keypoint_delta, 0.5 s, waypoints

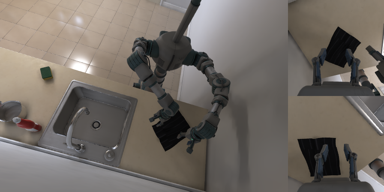R 250 949 256, -15 99 -8, -47 0 88, 47. L 393 860 125, -8 99 -7, -84 -3 54, 58. Base. Camera 1076, 16 90 41, 99 -17 0

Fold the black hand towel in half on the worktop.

R503527500491498514506499481 L482569470505497499449495489 B500500500
